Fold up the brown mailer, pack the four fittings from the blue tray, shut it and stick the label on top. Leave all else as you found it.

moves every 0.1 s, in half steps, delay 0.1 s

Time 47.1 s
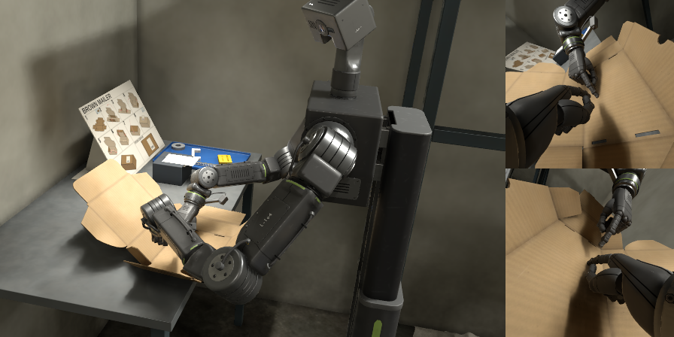C523 R465707595497598483449484416000t528565579i529592602m504534554r492531550l481532545e543664654 L458697563503600500506500400000t527434579i524408602m504467554r492469550l482468546e500654480

R501468510i491490503 L502550502
R513464547502508504500i492491502 L502534500
R523472590495514512500i497498500
R535486625489520515500i503507498
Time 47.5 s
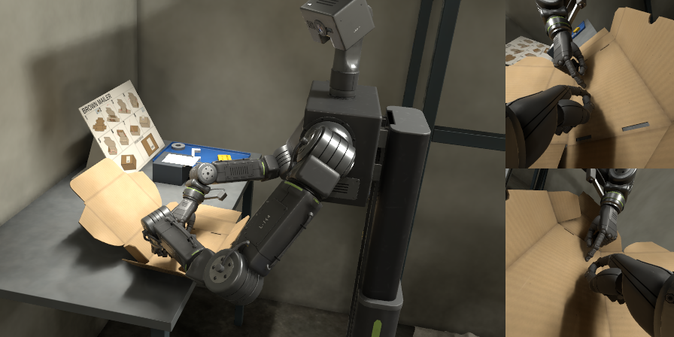C523 R464704597497599484448485416000t528565579i520583605m504534554r492531550l481532545e543662656 L457705564502600500507500400000t527434579i525407602m504467554r492469550l482468546e501656482

R536492639487522517500i505509498e596468563 Li499502501
R536494643487522517500 Li499503501
R534494641489522517500i502503499 Li499503501
R534496641489522517500 Li499503501
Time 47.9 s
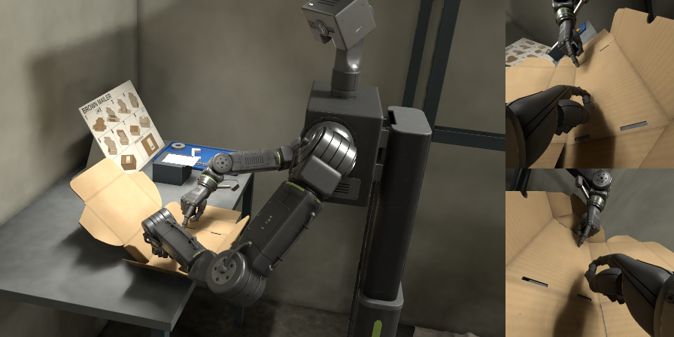C523 R469701617486597479440474424000t528565579i523591603m504534554r492531550l481532545e558657666 L458705564502600501507501400000t527434579i524406601m504467554r492469550l482468546e502657482

R534496641489522517500
R534496641487522517500 Li499504501
R534496633489522515500
R525496596491516511500 Li499504502
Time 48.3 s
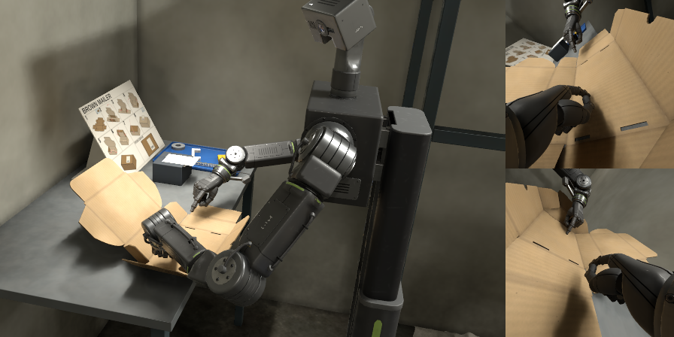C523 R475700640473593475434463434000t528565579i524592602m504534554r492531550l481532545e571652671 L458705564502600502507502400000t527434579i524406601m504467554r492469550l482468546e502657482

Li499504502
Li499504502
hold
R500502500
